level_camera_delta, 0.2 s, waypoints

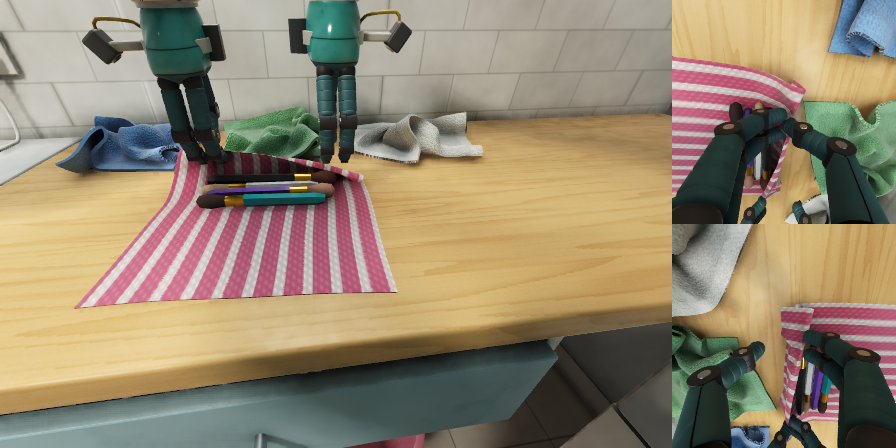R -4 127 370, -1 100 4, 11 4 -99, 42, tips 0 -30 145, 12 29 147, -12 29 146. L -158 132 350, 0 100 7, -13 -7 99, 0, tips 0 5 143, 12 -5 144, -12 -5 145. Base. Head -11 35. Camera 1059, 0 57 82, 100 0 0

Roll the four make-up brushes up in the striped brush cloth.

R508500500498502500501t500500500i500500500m500500500 L500500500t500482489i500515492m500516492 B500500500
